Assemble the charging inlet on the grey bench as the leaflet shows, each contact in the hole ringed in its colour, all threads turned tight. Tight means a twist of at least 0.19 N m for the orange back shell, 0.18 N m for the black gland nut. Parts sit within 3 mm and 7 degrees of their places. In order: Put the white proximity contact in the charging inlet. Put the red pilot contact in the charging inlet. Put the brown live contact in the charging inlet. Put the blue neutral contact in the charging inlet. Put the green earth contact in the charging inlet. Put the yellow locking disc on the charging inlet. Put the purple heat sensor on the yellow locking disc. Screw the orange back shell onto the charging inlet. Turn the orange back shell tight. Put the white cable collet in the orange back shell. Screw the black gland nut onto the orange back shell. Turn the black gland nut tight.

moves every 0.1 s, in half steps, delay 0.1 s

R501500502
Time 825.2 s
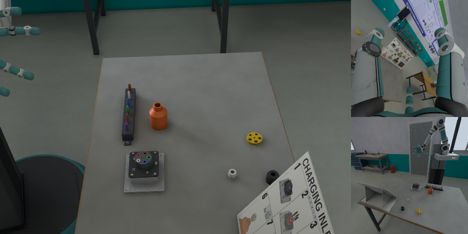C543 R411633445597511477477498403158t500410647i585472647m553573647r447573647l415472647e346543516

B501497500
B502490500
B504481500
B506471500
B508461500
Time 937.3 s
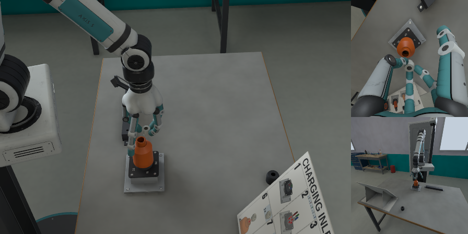C543 R476710462501600500600499494021t500482647i590471645m511515647r489515647l411471645e400578460

R485520500501492502500t500510495m495494496r506491495
R497516499t500508496m496495497r505492496
R499510498
hold
hold
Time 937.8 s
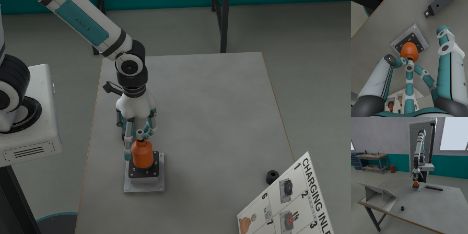C543 R471714462500600500600500503021t500482647i589471645m511515647r489515648l411471645e400578460

hold
R499500498
R500504500497500499500
R500508500
R499508498497500499500
R499508498
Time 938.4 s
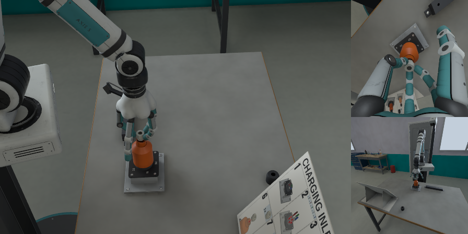C543 R471715462501600498600499503021t500482647i589471645m511515647r489515648l411471645e401578460

R499508498
R499508498
R499510498
R499510498
R499508498
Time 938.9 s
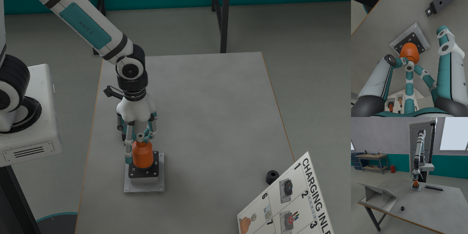C543 R471718462501600498600499503021t500482647i589471645m511515647r489515648l411471645e403579460

R499506498
hold
Rt500509495m495494496r505491494
Rt500510495m494494496r506490494
Rt500511494m494493495r507489493
Rt500506497m497496498r503495497
Rt500500501m501500500r500500501
Rt500499500r500501500
Rm501501500r500501500
Rt500499500r500501500
Rt500499500m501501500r499501500
R500492500t500495500i502499499m503504500r497504500l498500499
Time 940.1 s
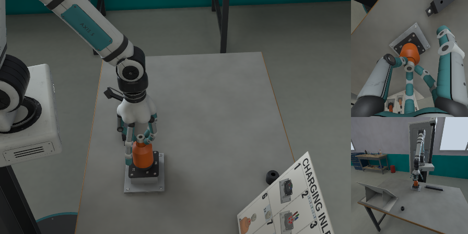C543 R471719462501600498600499503024t500480647i589471645m512516647r488516648l411471645e405579460

R498482501t500494499i512496493r496504499l488496493
R506468498501498496500t500498499i513496492m501502500r499501499l487496492
R515454495499492492500t500497500i513496492m502503500r498502499l487496492
R538456494498482482500t500495500i512496491m503505500r497505500l488496491
R568474491497470470500t500491500i510497492m505508500r495507500l490497492
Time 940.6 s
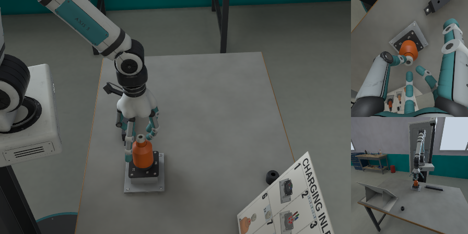C543 R473713462504600498600496505033t500475646i602467638m514519647r486519647l398467638e398578460

R593496487493460464500t500492500i505498496m505507500r495507500l493498494
R607510487489456466500i504499496
R613520487486454471500i503499497l498499498
R617524486485452478500
R617528486483452485500
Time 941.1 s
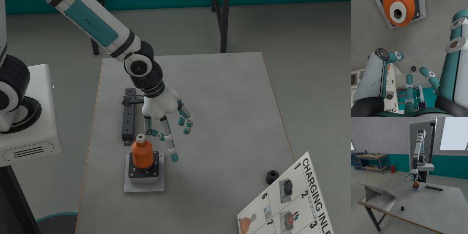C543 R499712460533594498586471541052t500466646i611464631m520527646r480527646l388464630e407579460

R615530486481454492500l499500499
R613532487480454498500
R611534488482454504500
R610538488482456510500
R609542486485456517500
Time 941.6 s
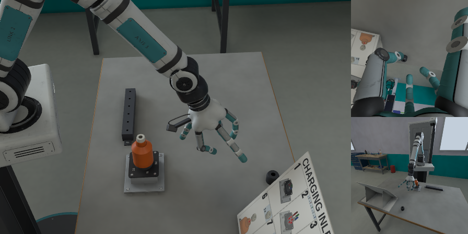C543 R530720457538593499558477578053t500465646i612464630m520528646r480528646l387464629e434590459

R601542489488458523500
R587536489493464523500
R577532492495468525500
R569530493495470525500
R557532494497476522500
